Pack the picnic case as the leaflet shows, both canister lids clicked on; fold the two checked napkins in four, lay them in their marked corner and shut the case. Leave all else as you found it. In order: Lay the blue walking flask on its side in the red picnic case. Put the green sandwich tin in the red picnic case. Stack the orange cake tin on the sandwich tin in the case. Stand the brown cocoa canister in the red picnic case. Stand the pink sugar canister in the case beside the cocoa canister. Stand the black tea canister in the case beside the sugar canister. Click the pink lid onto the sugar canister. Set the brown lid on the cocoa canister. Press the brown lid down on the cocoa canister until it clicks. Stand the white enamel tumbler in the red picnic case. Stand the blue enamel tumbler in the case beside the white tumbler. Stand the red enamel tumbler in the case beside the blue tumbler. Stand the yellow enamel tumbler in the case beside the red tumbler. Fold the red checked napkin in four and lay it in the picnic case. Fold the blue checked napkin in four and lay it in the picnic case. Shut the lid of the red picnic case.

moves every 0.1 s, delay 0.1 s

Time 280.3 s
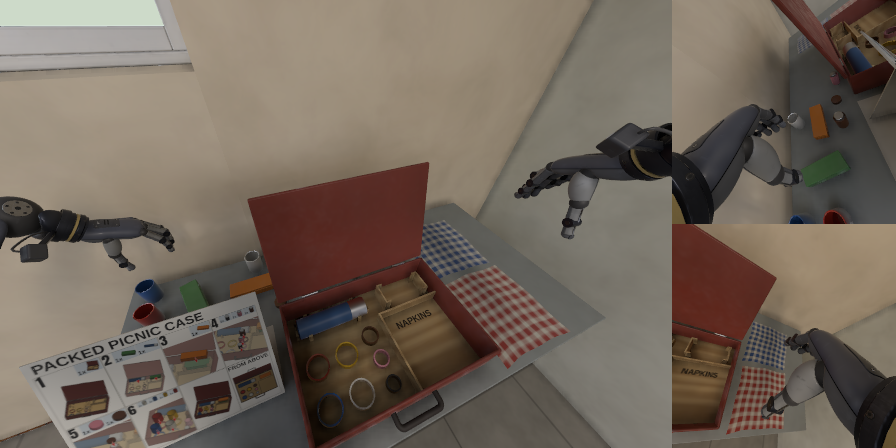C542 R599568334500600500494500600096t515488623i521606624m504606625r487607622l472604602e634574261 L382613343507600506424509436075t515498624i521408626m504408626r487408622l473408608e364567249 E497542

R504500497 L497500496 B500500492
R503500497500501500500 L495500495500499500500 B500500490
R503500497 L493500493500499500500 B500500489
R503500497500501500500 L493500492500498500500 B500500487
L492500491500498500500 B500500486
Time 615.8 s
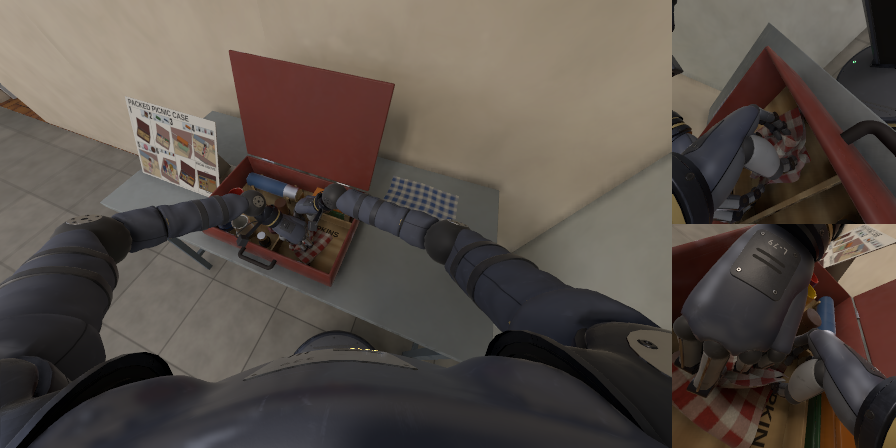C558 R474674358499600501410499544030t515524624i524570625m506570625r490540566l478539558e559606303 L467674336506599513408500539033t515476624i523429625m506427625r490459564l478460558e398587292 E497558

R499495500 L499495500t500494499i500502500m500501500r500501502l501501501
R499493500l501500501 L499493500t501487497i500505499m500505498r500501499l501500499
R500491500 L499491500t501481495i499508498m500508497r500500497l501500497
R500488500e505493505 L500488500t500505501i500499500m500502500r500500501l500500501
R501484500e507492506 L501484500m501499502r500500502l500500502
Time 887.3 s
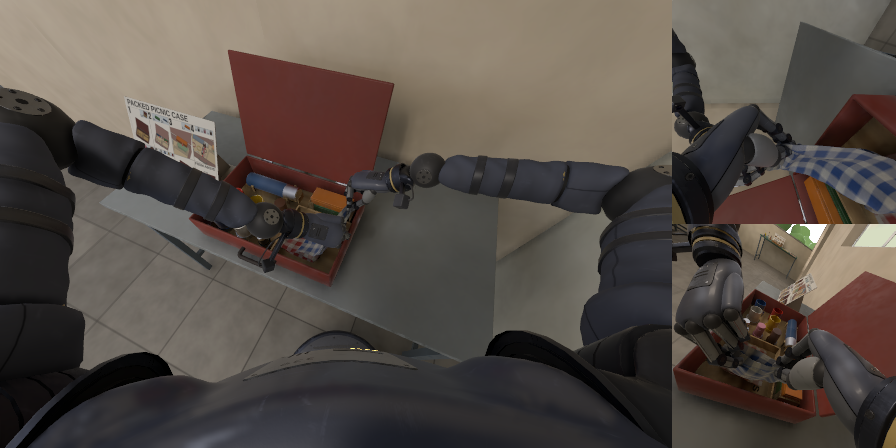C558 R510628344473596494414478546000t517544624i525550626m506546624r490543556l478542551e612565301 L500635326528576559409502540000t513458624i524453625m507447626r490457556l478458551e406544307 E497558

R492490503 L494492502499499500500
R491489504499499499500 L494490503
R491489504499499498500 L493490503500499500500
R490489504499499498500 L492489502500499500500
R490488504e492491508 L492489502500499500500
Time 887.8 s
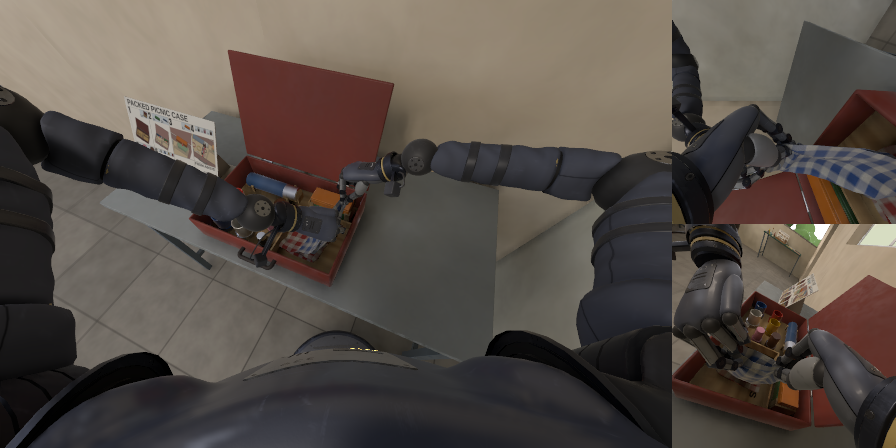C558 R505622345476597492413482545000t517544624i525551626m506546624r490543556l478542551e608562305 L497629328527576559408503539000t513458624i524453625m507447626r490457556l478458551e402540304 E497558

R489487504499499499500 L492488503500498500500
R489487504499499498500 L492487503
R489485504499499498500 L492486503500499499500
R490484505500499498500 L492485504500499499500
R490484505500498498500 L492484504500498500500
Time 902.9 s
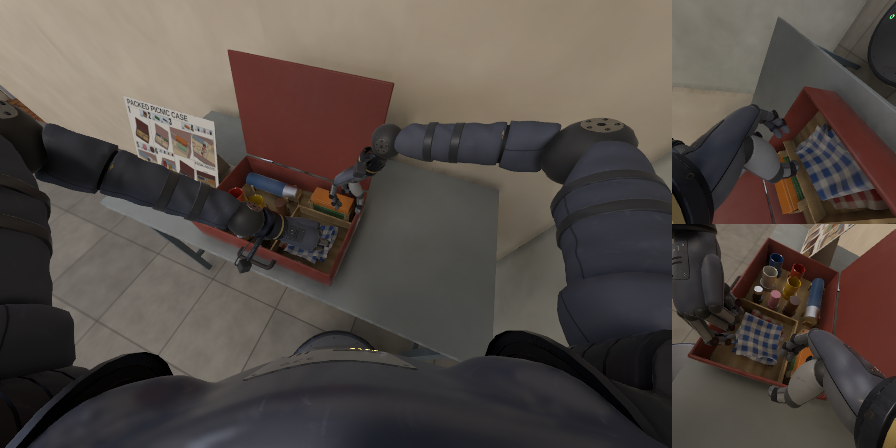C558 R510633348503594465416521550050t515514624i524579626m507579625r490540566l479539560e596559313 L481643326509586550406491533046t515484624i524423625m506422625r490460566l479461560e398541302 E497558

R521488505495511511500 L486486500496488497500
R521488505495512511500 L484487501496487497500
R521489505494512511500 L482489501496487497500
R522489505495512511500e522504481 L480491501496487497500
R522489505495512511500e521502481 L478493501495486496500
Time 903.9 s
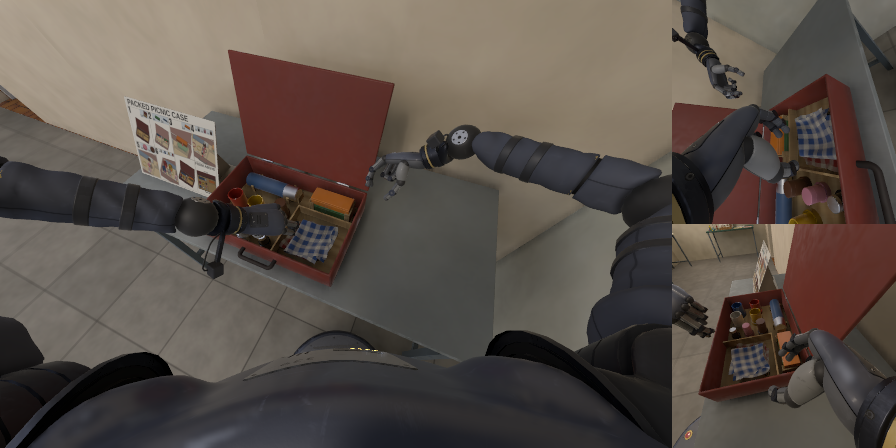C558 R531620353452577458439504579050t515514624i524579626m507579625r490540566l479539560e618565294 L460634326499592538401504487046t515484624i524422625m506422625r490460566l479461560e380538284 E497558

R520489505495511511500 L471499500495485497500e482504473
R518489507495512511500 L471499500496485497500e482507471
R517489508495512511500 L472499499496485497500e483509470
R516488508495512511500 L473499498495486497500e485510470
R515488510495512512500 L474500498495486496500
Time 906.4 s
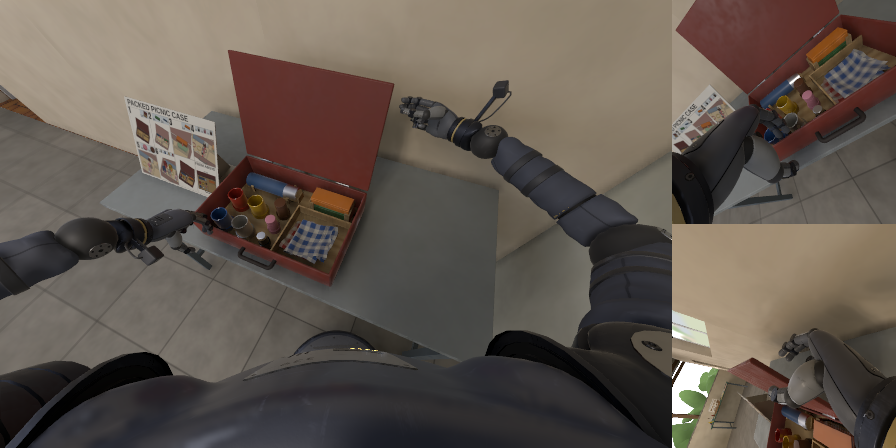C558 R546588395403495522520526594050t515514624i524579626m507579625r490540566l479539560e617583287 L408635320502600505461505408046t515484624i524422625m506422625r490460566l479461560e362554232 E497558

R497500501i500495500m500495500
R494500502t500505500i500495500m500495500
R491500503t500504500i500495500m500495500
R490500504t500504500i500495500m500496500
R489500505m500497500
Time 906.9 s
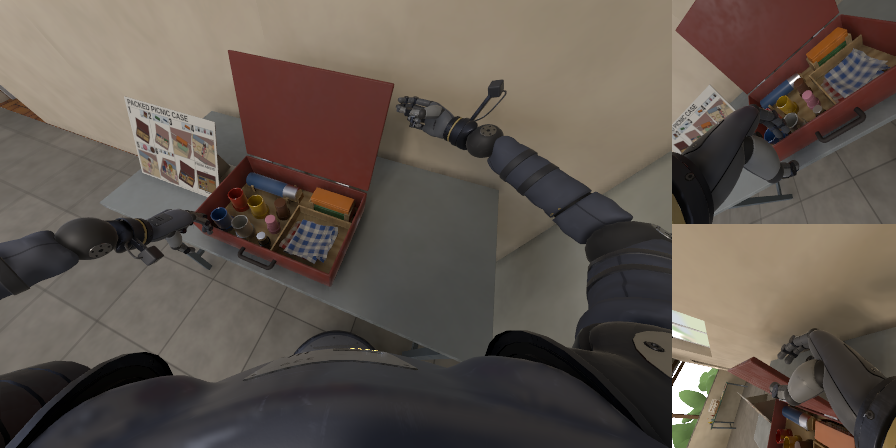C558 R543588396403495522520526594037t515520624i524572626m506572625r490540566l479539560e616583288 L408635320502600505461505408046t515484624i524422625m506422625r490460566l479461560e362554232 E497558

R489500505t500502500
R489500505t501511498i500494499m500494498r500500498l500501498
R488500504t500502500i500498500m500498500r500500499l500500499
R488500504i500501500m500501500r499500500
R489500505t499496501m500503501r500500501l500500501
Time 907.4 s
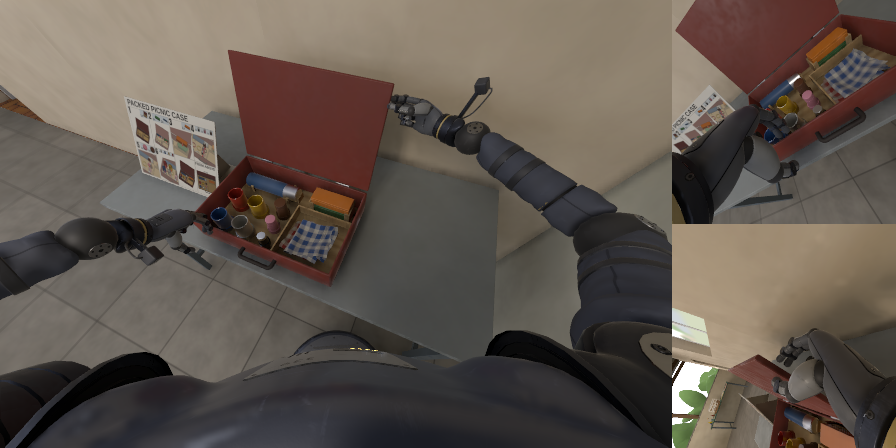C558 R537588398403495522520526595025t516527624i524567625m506567625r490540565l478539559e613583292 L408635320502600505461505408046t515484624i524422625m506422625r490460566l479461560e362554232 E497558

R489500505
R490500504
R491500503
R493500503
hold
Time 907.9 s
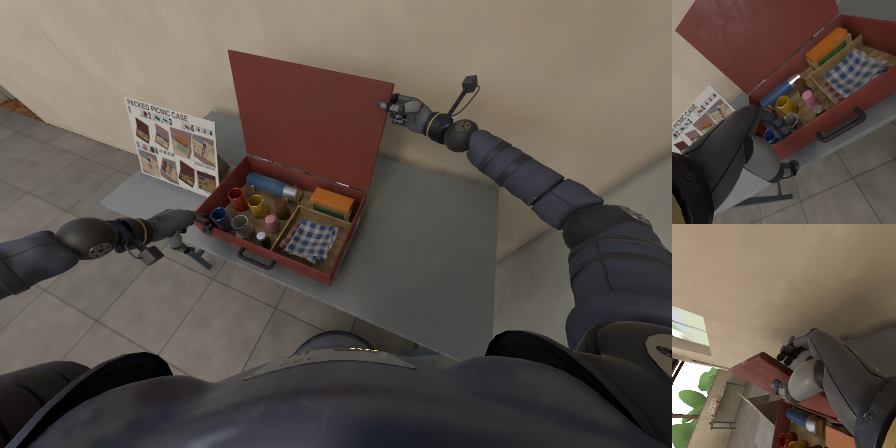C558 R531588401403495522520526595031t515524624i524570625m506570625r490540566l478539560e610582296 L408635320502600505461505408046t515484624i524422625m506422625r490460566l479461560e362554232 E497558

R499500500
hold
hold
Rt500505500i500496500m500496500
Ri500495500m500495500
Rt500505500i500495500m500495500
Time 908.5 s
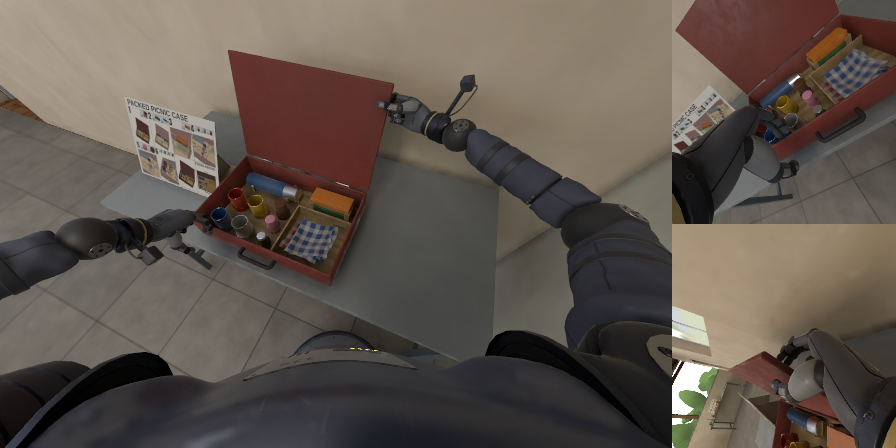C558 R531588401403495522520526594026t515526624i524568625m506568625r490540566l478539560e609582296 L408635320502600505461505408046t515484624i524422625m506422625r490460566l479461560e362554232 E497558

Rt500504500i500495500m500495500
Rt500504500i500495500m500495500
Rt500504500i500495500m500495500
Rt500504500i500495500m500495500
Rt500504500i500495500m500495500
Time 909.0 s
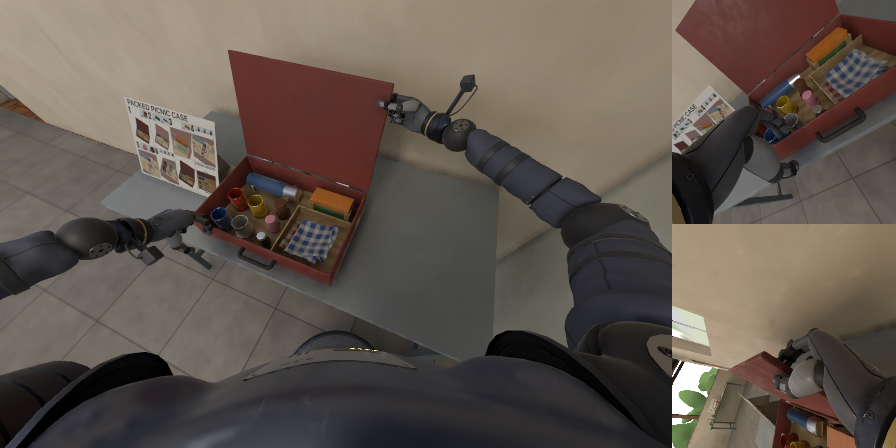C558 R531588401403495522520526594012t515533624i524560626m506560626r490540566l478539560e609582296 L408635320502600505461505408046t515484624i524422625m506422625r490460566l479461560e362554232 E497558

Rt500504500i500499500m500500499
Rt500504499i499498499m500498499
Rt501508497i499496498m499496498r500500498l501500498
Rt501511496i499493497m499493497r500500497
Rl501500497
Ri499493498r500500497
Rm500494498r500500497l501500498
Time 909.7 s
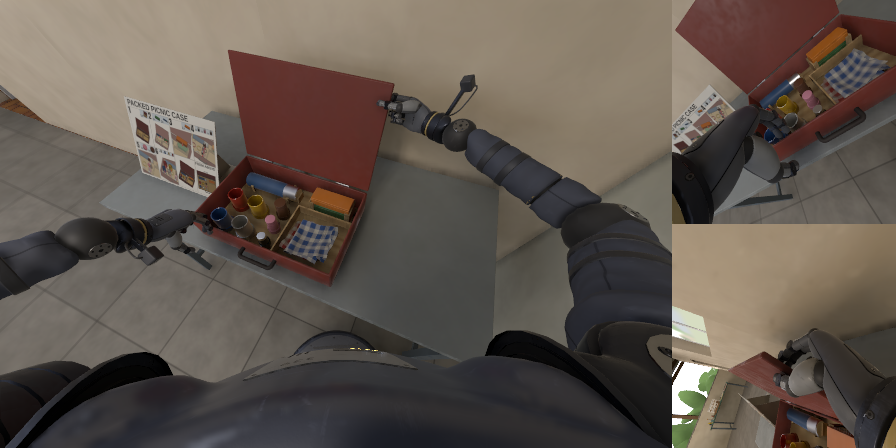C558 R531588401403495522520526594008t515535624i524558625m506558625r490540563l479539557e610582296 L408635320502600505461505408046t515484624i524422625m506422625r490460566l479461560e362554232 E497558

Rr500500497l500500498
hold
Rr500500497l500500498
hold
Rt501511497r500501497l500501498
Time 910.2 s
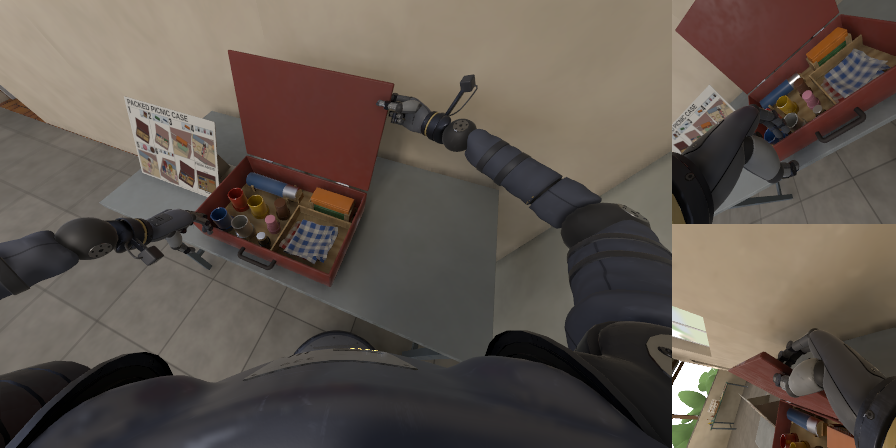C558 R531588401403495522520526594008t515535624i524558625m506558625r491540559l479539554e609582296 L408635320502600505461505408046t515484624i524422625m506422625r490460566l479461560e362554232 E497558

hold
hold
R499499498501500500500r499501499l500501499
R498498496502500499500
R498498494503499499500
R497498493r500502499l500501499
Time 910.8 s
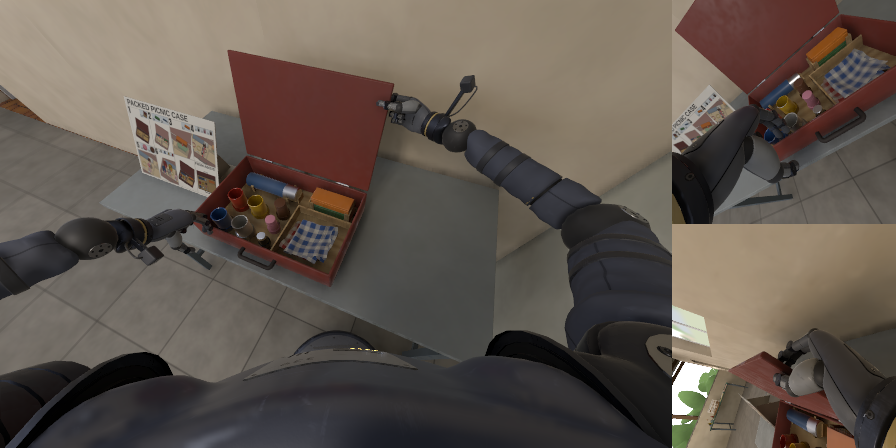C558 R531588400403496522521524595008t515535624i524558626m506558625r490541557l478541552e610583295 L408635320502600505461505408046t515484624i524422625m506422625r490460566l479461560e362554232 E497558

R497498493502500499500
R498498494502500499500
R498498494502500499500
R498498494503500499500
R497498494
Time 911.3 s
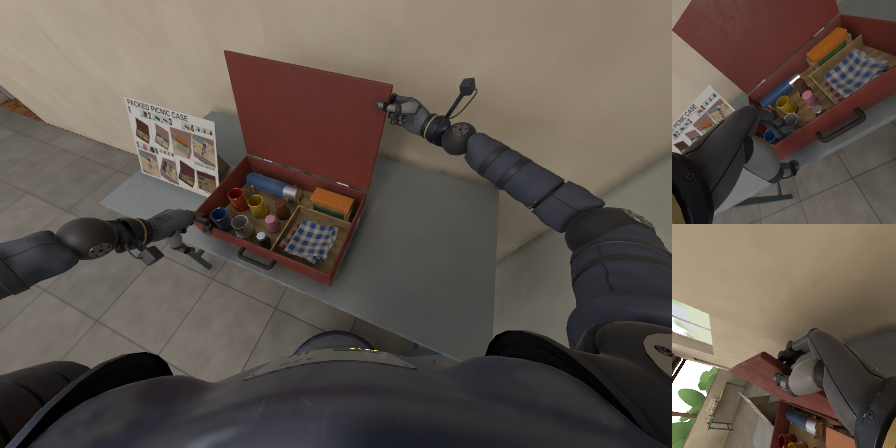C558 R530587397402496522521520596008t515535624i524558626m506558625r490543556l478542551e611583294 L408635320502600505461505408046t515484624i524422625m506422625r490460566l479461560e362554232 E497558

R497498494502500500500
R498498493502500499500
R498498494502500499500
R498498494502500499500
R498499495502499499500
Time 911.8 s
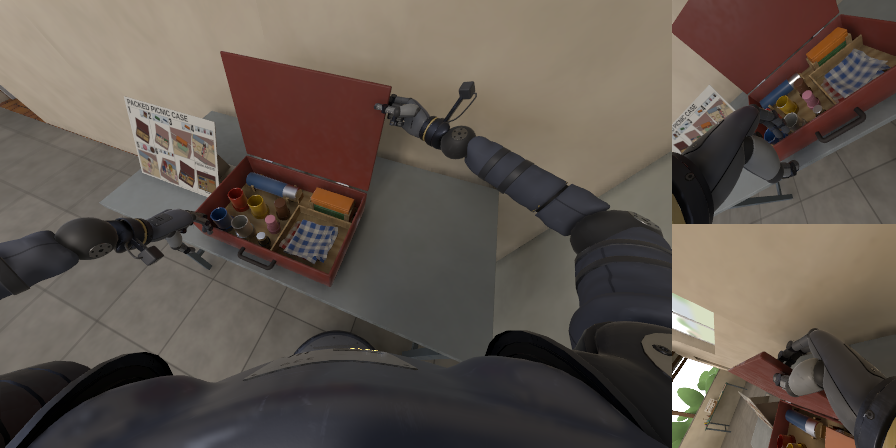C558 R528586394403497522521516596008t515535624i524558626m506558626r490543556l478542551e613583293 L408635320502600505461505408046t515484624i524422625m506422625r490460566l479461560e362554232 E497558

hold
hold
R499500498
R498499494502500500500
R496498490504500499500
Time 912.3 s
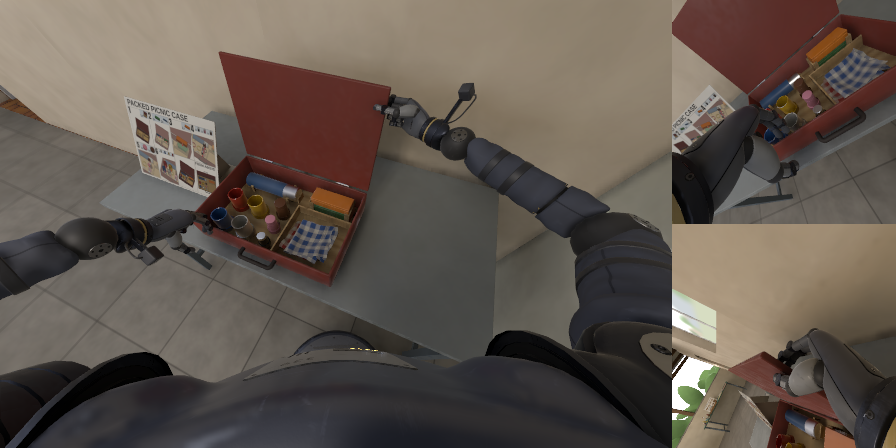C558 R528586393402497521521514597008t515535624i524558626m506558626r490543556l478542551e613584292 L408635320502600505461505408046t515484624i524422625m506422625r490460566l479461560e362554232 E497558

R495498487505500498500
R494498485506499497500
R493498483507499497500
R493498482507499497500
R493499481507499498500
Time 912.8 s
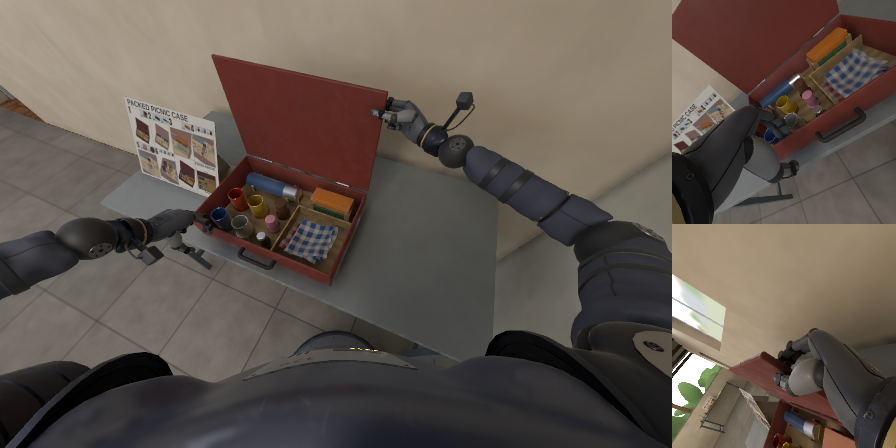C558 R525585387402499521521504598008t515535624i524558626m506558626r490543556l478542551e614585289 L408635320502600505461505408046t515484624i524422625m506422625r490460566l479461560e362554232 E497558

R492500480508499497500
R492501479508500497500
R492501479508500497500
R491502479509499496500
R491503478509499496500
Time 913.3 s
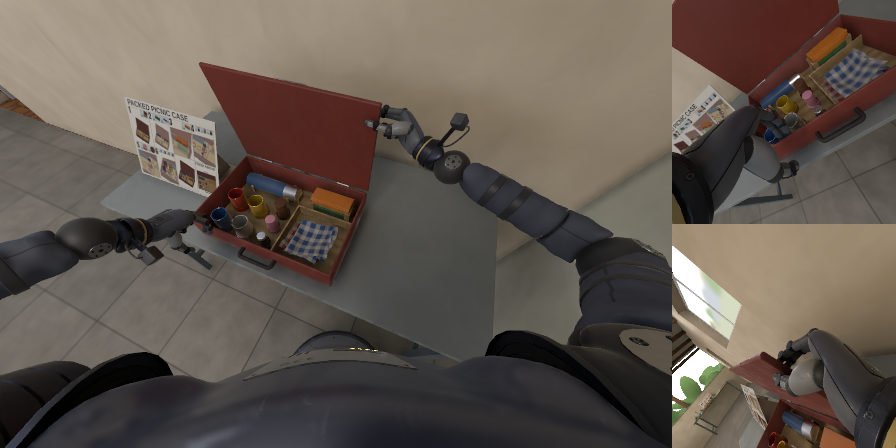C558 R520586375402502520520487597008t516535624i524558626m506558626r490543556l478542551e616591283 L408635320502600505461505408046t515484624i524422625m506422625r490460566l479461560e362554232 E497558

R490505476509499496500t500511496e495522483
R490506476509499496500e493526481
R490507476510499496500e490528479
R490507476510499496500
R489509476510499496500
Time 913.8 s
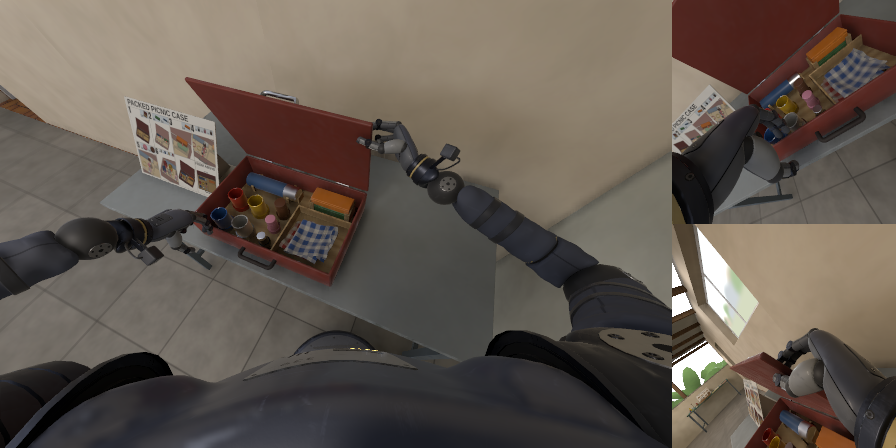C558 R515589362402506520517468593008t515534624i524558625m506558625r490543556l478542551e613603273 L408635320502600505461505408046t515484624i524422625m506422625r490460566l479461560e362554232 E497558

R490510476510499496500
R491512476510499496500
R491513477510499495500
R491514478510499495500
R492515479511499496500
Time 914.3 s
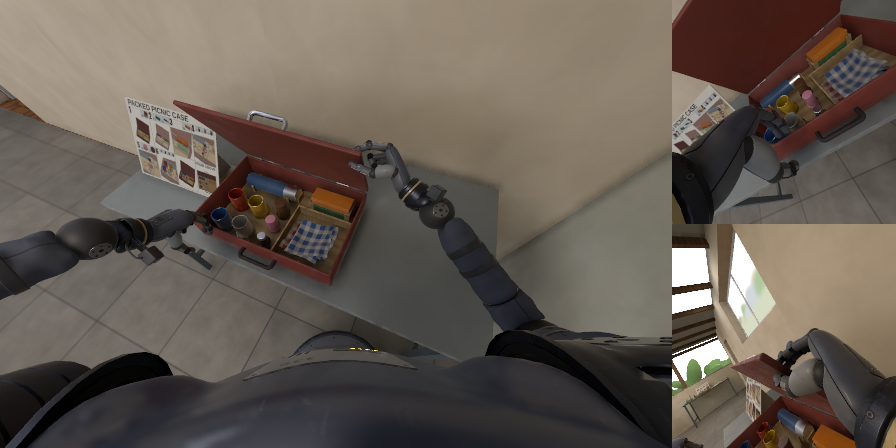C558 R510595349403511520512450586008t515534624i524557625m506557625r490543556l478542551e592625253 L409635320503600505461505408046t515484624i524422625m506422625r490460566l479461560e362554233 E497558

R492516479511499496500
R492517480510499495500
R493517480510500495500
R494518481510500496500
R494519482510499496500e483504480
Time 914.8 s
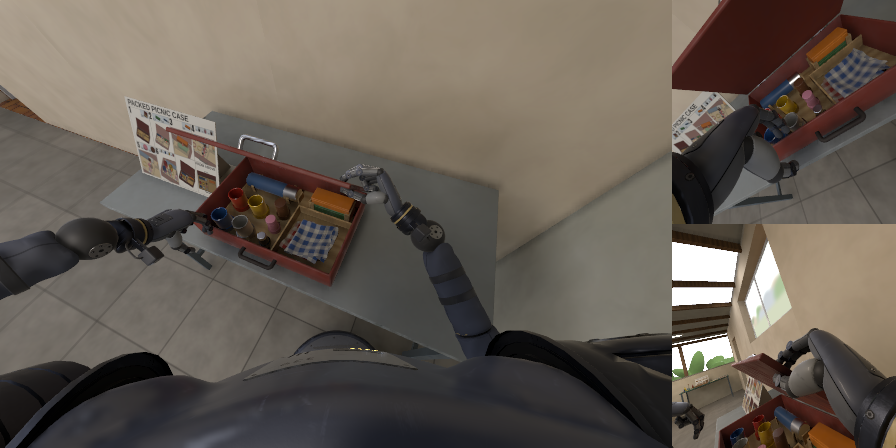C558 R505604338404515522506434575008t515534624i524557625m506557625r490543556l478542551e575632237 L409635320502600505461505408046t515484624i524422625m506422625r490460566l479461560e362554232 E497558

R494519483510499496500t500512496i499495498m500496498e493501485
R495519485510499496500e497499488
R495520486509499496500e498499490
R495520486509499495500e500499491
R496520487509499495500e502499493
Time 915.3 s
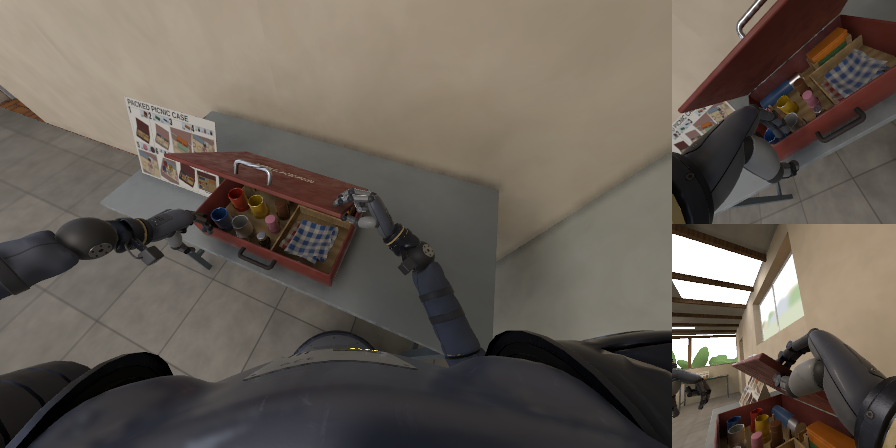C558 R501614328405519524500421561009t515534624i524557625m507557625r490543556l478542551e572632229 L408635320502600505461505408046t515484624i524422625m506422625r490460566l479461560e362554232 E497558

R497520489509499496500e503499496
R497519490508499496500e503499497
R498518491508499496500e500499497
R498518492508499497500e496500497
R498518493507499497500
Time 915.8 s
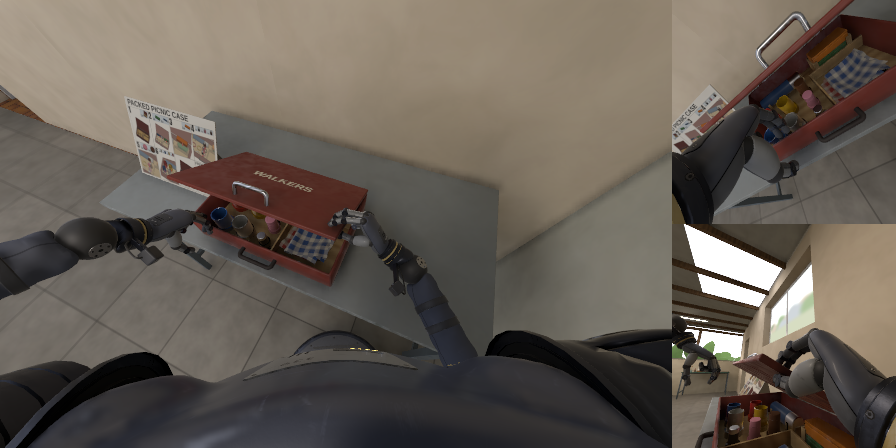C558 R499625322406522527493412548009t515534624i524557625m507557625r490543556l478542551e571632226 L408635320502600505461505408046t515484624i524422625m506422625r490460566l479461560e362554232 E497558

R499517493506500497500
R499515494506500497500
R499514495506499497500e502500503
R500513496505499497500e508500505
R501511497505499498500e507500505
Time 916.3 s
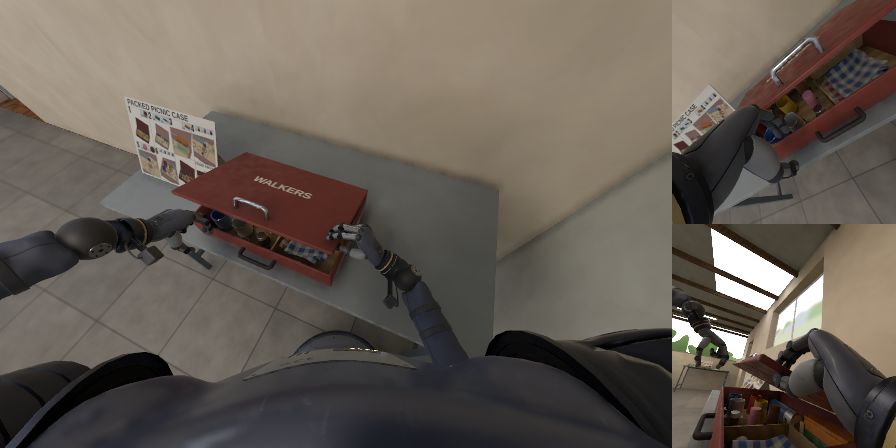C558 R497634319407524529488408537009t515534624i524557625m507557625r490543556l478542551e570632225 L409635320502600505461505408046t515484624i524422625m506422625r490460566l479461560e362554232 E497558

R501506499
hold
hold
hold
L503496501
L505492501
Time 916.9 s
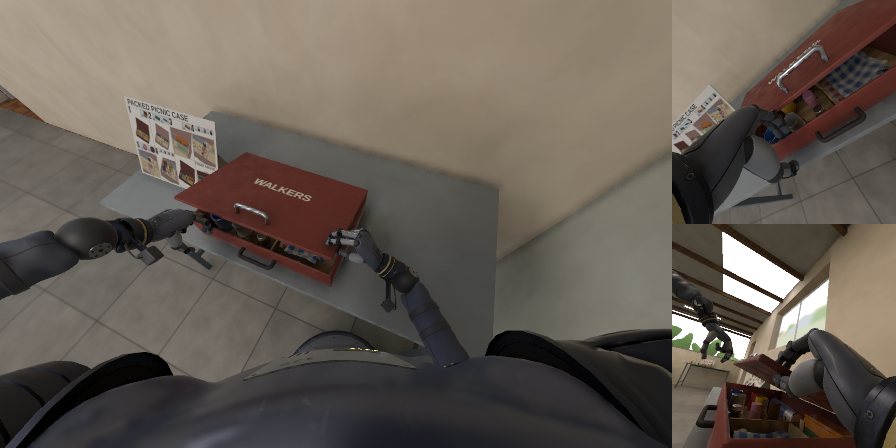C558 R497637318408524530487407534009t515534624i524557625m507557625r490543556l478542551e570632226 L409635320502600505461505408046t515484624i524422625m506422625r490460566l479461560e362554232 E497558

L506488501
L507487501
L508487502
L509486502
L510484503499500501500
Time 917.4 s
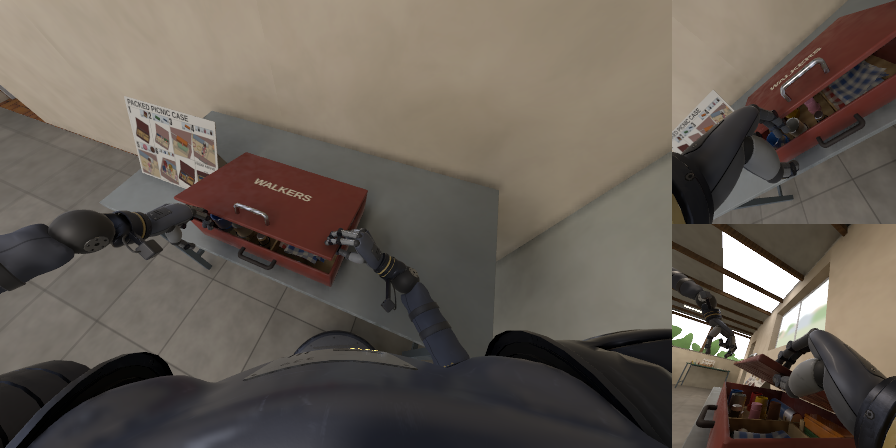C558 R497637318408524530487407534009t515533624i524557625m507557625r490543556l478542551e570632226 L411629320502600505461505408046t515484624i524422625m506422625r490460566l479461560e362554232 E497558

L511485503
L513485504498500501500
L515485505
L516486506498499501500
Re502500502 L517487507e501497518
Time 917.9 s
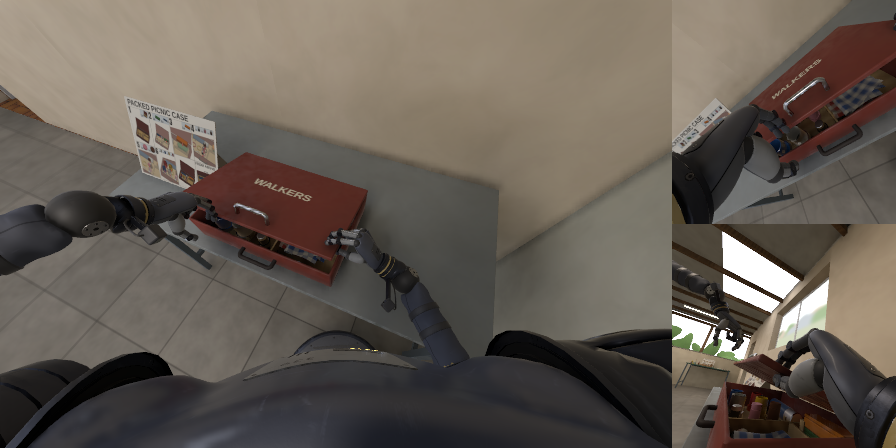C558 R497637318408524530486407534009t515533624i524557625m507557625r490543556l478542551e570632226 L418620323501600502461502408046t515484624i524422625m506422625r490460566l479461560e362551238 E497558

L519488508499500501500
L520491508498500501500
L521492511498500501500
Rt501514496i499496499m499497499 L521494513
L521496514498500500500
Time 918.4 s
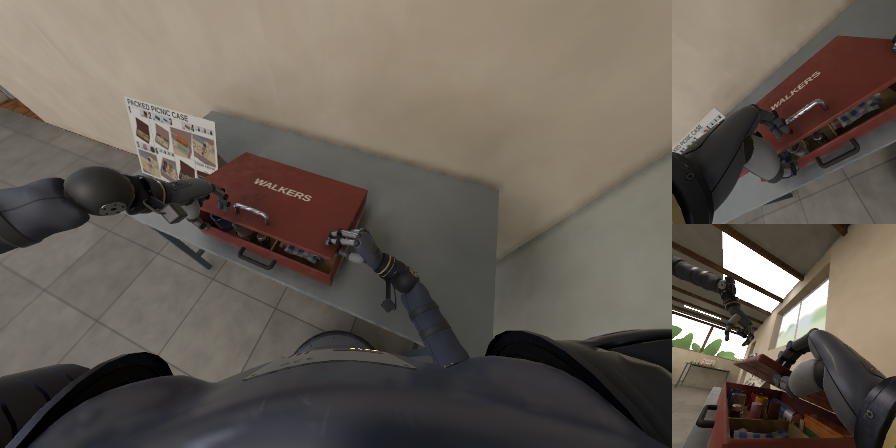C558 R497637318408524530486407534009t515533624i524557625m507557625r490543556l478542551e570632226 L428615328499600499462498408046t515484624i524422625m506422625r490460566l479461560e364549252 E497558

L521499514498500501500
L520502514
R502498501 L517504514499500501500
L514506512498500501500
L512509511e509496521
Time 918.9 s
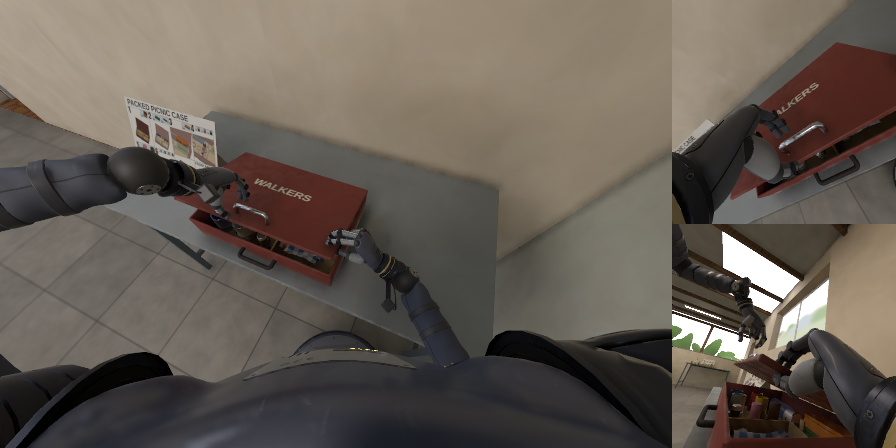C558 R497637318408524530486407534009t515534625i524557625m506558625r490543556l478542551e570632226 L438616335498600495462495408046t515484624i524422625m506422625r490460566l479461560e369547267 E497558

L509511508499500500500
R502498501500500500500 L506513505499500501500
L504514503
L503513502499500500500
L502513501499500500500
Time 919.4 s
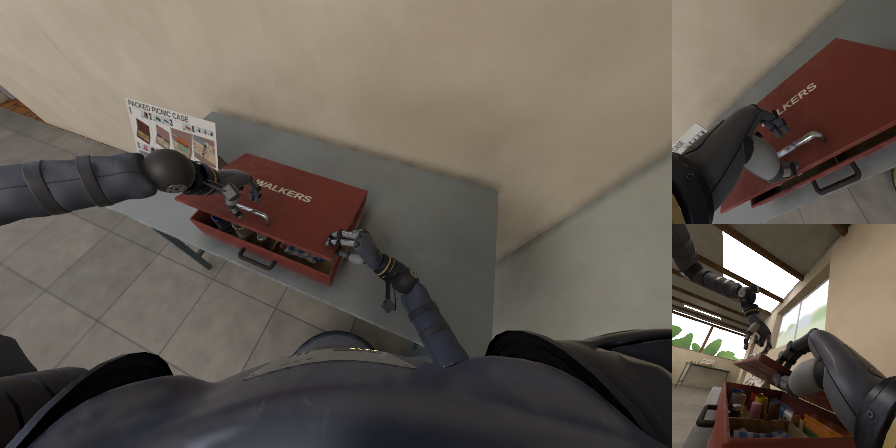C558 R497638318408524530486407534009t515534625i524557625m506558625r490543556l478542551e570632226 L441623338497600493462492408046t515484624i524422625m506422625r490460566l479461560e372549274 E497558

L501511501
L501506500
hold
hold
hold
hold
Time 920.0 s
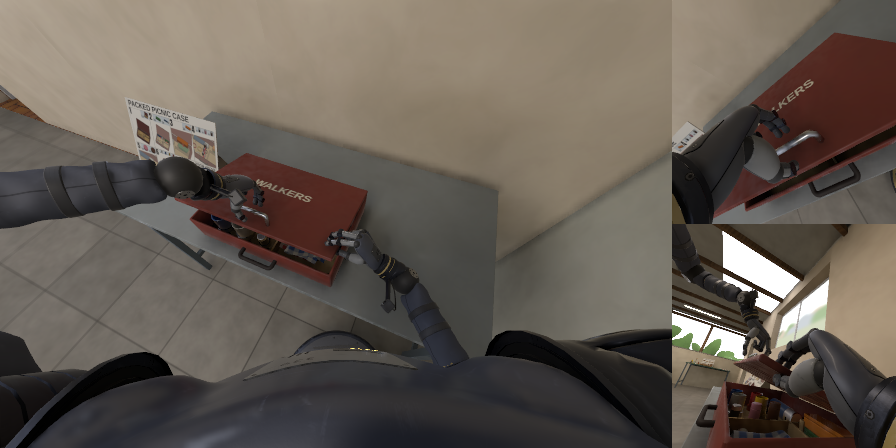C558 R497638318408524530486407534009t515534625i524557625m506558625r490543556l478542551e570632226 L442627339497600492462492408046t515484624i524422625m506422625r490460566l479461560e373550275 E497558

Lt500494500i500505500m500505500
hold
Li500505500m500505500
Lt500496500i500505500m500505500
Lt500497500i500505500m500505500
Lt500497500i500505500m500505500
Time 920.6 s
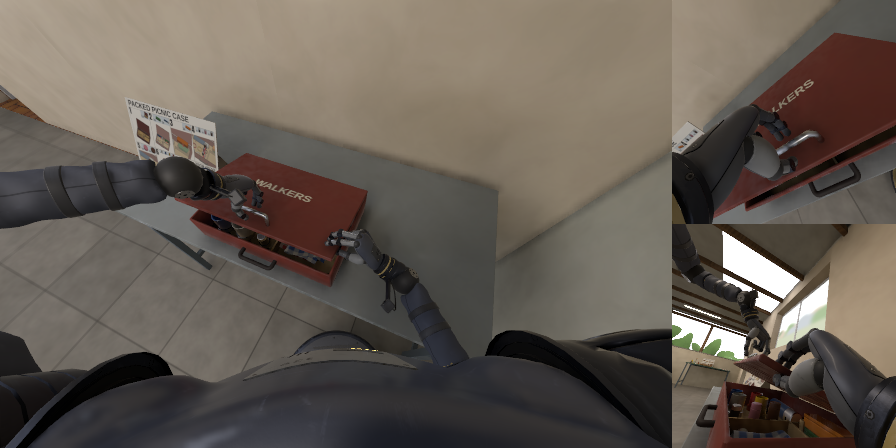C558 R497638318408524530486407534009t515534625i524557625m506558625r490543556l478542551e570632226 L442627339497600492462492408032t515477624i524430625m506430625r490460566l479461560e373550275 E497558

Lt500497500i500505500m500505500
Lt500496500i500505500m500505500
Lt500496500i500505500m500505500
Lt500496500i500505500m500505500
Lt500496500i500505500m500505500
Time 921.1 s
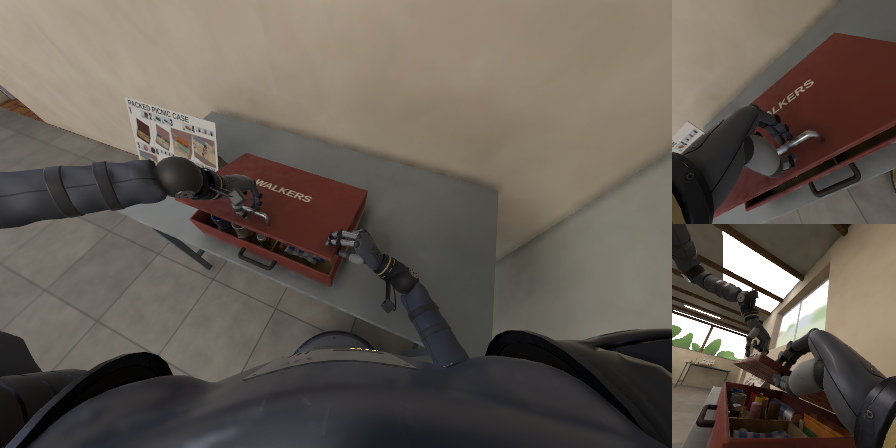C558 R497638318408524530486407534009t515534625i524557625m506558625r490543556l478542551e570632226 L442627339497600492462492408020t515472624i524438626m506438625r490460566l479461560e373550275 E497558

Lt500496500i500506500m500505500
Lt500496500i500506500m500505500
Lt499496500i500506500m500505500
Lt499496500i500501500m500501500
Lt500495499i499504499m500502499
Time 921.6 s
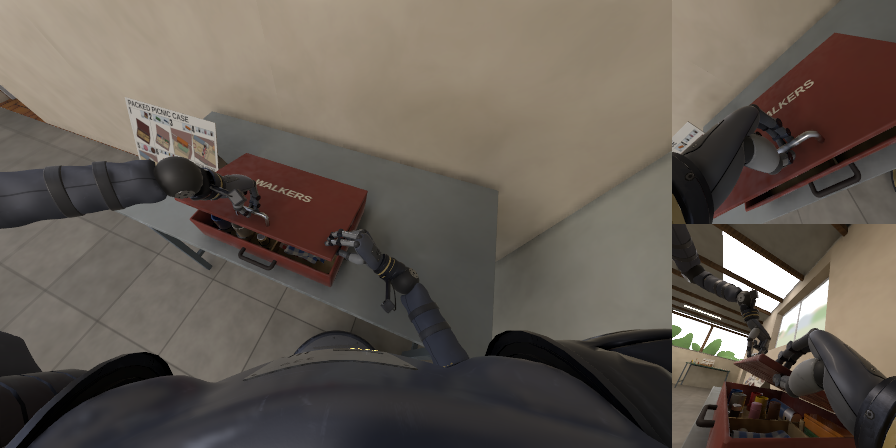C558 R497638318408524530486407534009t515534625i524557625m506558625r490543556l478542551e570632226 L442627339497600492462492408009t515467625i524444626m507443626r490460566l479461560e373550275 E497558

Lt501487496i498508497m499506497r500500497l500500498
Lt502480492i497512495m499510495l501500497
Lt503479491i497512494m499511494r500500497
Lt503478491i497514494m499512494r500500497l501499497
Li497513495r500500497
Lr500500497l500500498
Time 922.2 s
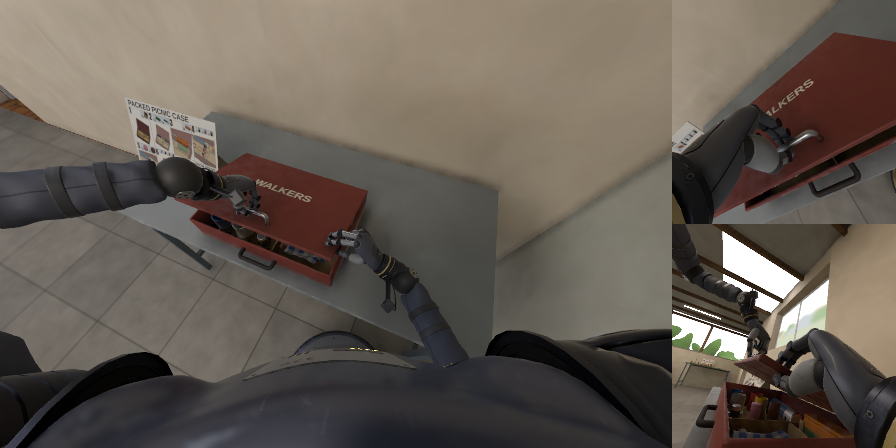C558 R497638318408524530486407534009t515534625i524557625m506558625r490543556l478542551e570632226 L442627339497600492462492408005t515465624i525445625m506445625r490460562l479460556e373550275 E497558

Lm500511495r500500497l500500498
hold
Lr500499497l500499498
hold
hold
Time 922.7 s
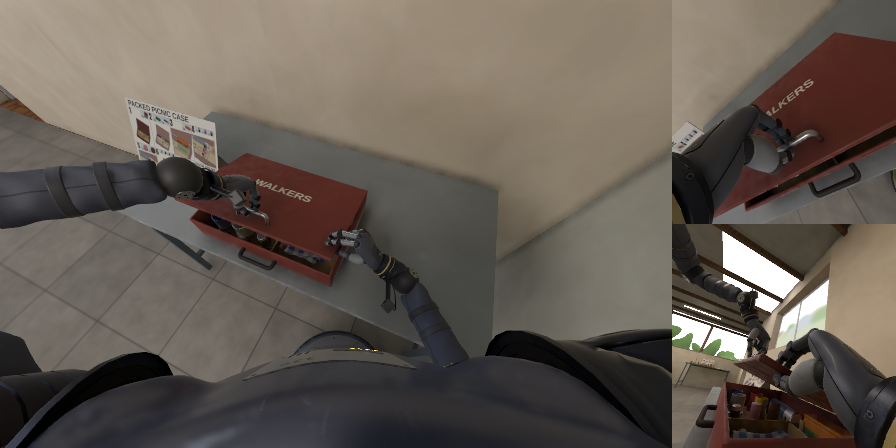C558 R497638318408524530486407534009t515534625i524557625m506558625r490543556l478542551e570632226 L442627339497600492462492408005t515465624i524446626m507445625r490460558l479460553e373550275 E497558

Lr499499499l500499499
hold
L501498499
Lr500498499
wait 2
Rt500507498i500498499m500499500
Rt500499500i500499500m500499500
Rt500498500i500501500m500501500
Rt500498500i500503500m500503500
Rt500497500i500504500m500504500
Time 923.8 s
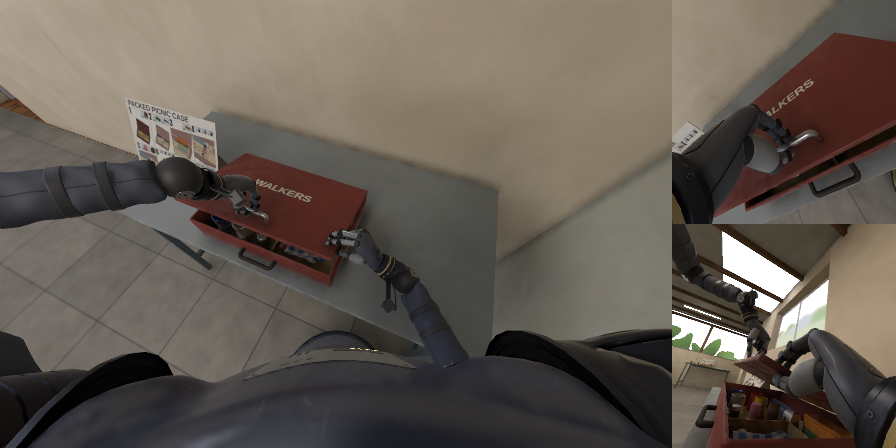C558 R497637318408524530487407534012t515532625i524558626m506559626r490543556l478542551e570632226 L442627339497600492462492408005t515465624i524445626m507445625r490457556l478458551e373550275 E497558

Rt500493500i500509500m500508500r500499502l500499501
Rt500489500i500513500m500512500r500497503l501497503
Rt500492500i500510500r500498506l500499504
Rr500499504l500499503
Rl501499505
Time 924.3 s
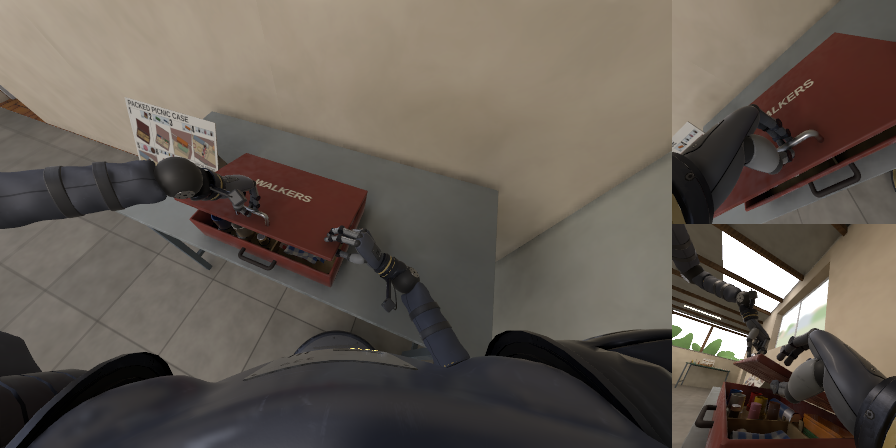C558 R497637318408524530486407534036t515521625i524572626m506572626r490540560l478540554e570632226 L442627339497600492462492408005t515465624i524445626m507445625r490457556l478458551e373550275 E497558

Rr500500502
Rl501500504
Rr500500502l500500502
Rr500500502
R502500498r500500502
